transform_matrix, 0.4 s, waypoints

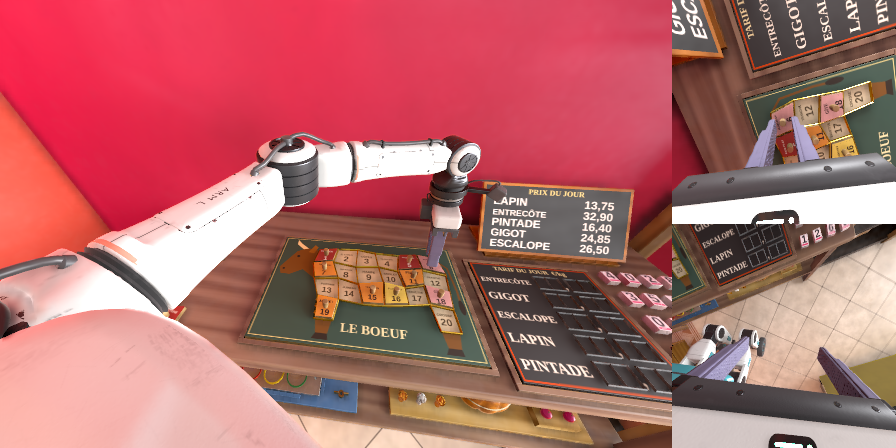R 335 -382 269, 0 0 -100, 0 -100 0, 128. L 605 89 50, 4 -8 -100, -93 -36 -1, 28. Base. Head 36 38. Camera 140 50 464, 64 46 -62, 59 -81 0
right matrix: 1.000 -0.002 0.000 0.335 -0.002 -1.000 0.000 -0.382 0.000 0.000 -1.000 0.269; gripper: 0.128
left matrix: 0.362 -0.931 0.041 0.605 -0.928 -0.365 -0.079 0.089 0.088 -0.010 -0.996 0.050; gripper: 0.028
base: 0.000 0.000 0.000
head: 0.628 0.663

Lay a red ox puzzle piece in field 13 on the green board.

left matrix: 0.363 -0.931 0.040 0.556 -0.927 -0.365 -0.080 0.132 0.089 -0.009 -0.996 0.072
head: 0.626 0.663
